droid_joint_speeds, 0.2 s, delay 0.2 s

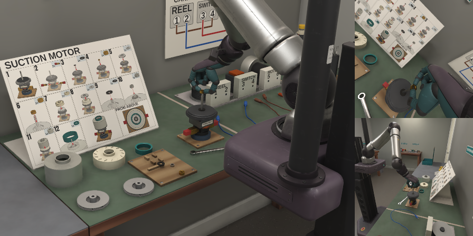R joints -8 53 -47 101 -79 -52 70, 570 -155 157, 2 1 -100, 97 23 2, 4, tips 18 33 106, 18 59 108, 6 44 64, -10 42 57, -22 42 52. Torso joints 787. Base. Camera -594 898 808, 70 -57 -43, -63 -78 2

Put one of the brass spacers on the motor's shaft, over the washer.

[0.02, 0.14, 0.09, 0.01, 0.24, 0.08, -0.24, 1.00, 0.000, 0.000, 0.000, 0.000, 0.000, 0.000, 0.000, 0.000, 0.000, 0.000, 0.000, 0.000, 0.000, 0.000, 0.000, 0.000, 0.000, 0.000, 0.00]
